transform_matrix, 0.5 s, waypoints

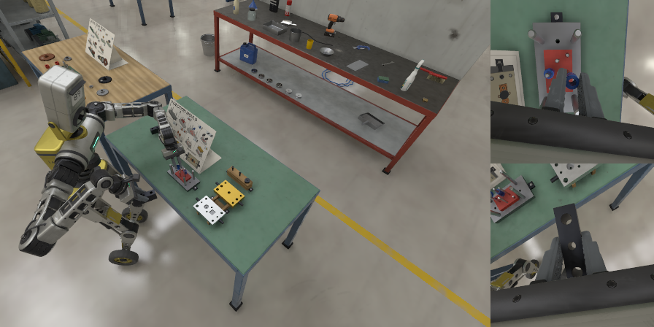R 393 -291 1160, 45 21 -86, 42 -91 0, 26. L 476 19 983, 18 -29 -94, -86 -51 0, 16. Base. Camera 736 -887 2108, 8 63 -77, 100 -5 7
right matrix: 0.784 0.423 0.454 0.393 0.364 -0.906 0.214 -0.291 0.502 -0.002 -0.865 1.160; gripper: 0.026
left matrix: 0.480 -0.860 0.175 0.476 -0.808 -0.511 -0.294 0.019 0.343 0.000 -0.939 0.983; gripper: 0.016
base: 0.000 0.000 0.000

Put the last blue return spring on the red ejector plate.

right matrix: 0.783 0.423 0.457 0.393 0.364 -0.906 0.214 -0.291 0.504 -0.001 -0.863 1.163; gripper: 0.014
left matrix: 0.460 -0.871 0.172 0.477 -0.819 -0.491 -0.298 0.020 0.344 -0.003 -0.939 0.959; gripper: 0.000
